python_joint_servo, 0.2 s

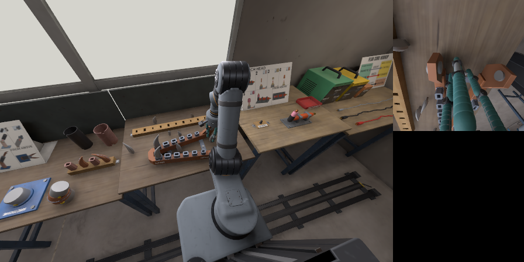R joints 7 8 21 127 -9 37 11, 495 -92 56, 0 0 -100, -58 -81 0, 43. Torso joints 698. Base. Camera 15 148 728, 62 -17 -76, -27 -96 0
arm.servo_j([0.123, 0.136, 0.368, 2.217, -0.160, 0.650, 0.189])
arm.gripper.move(0.043)
torso.move(0.698)
base.move(0.000, 0.000, 0.000)

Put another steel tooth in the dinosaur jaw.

arm.servo_j([0.117, 0.145, 0.412, 2.242, -0.133, 0.561, 0.208])
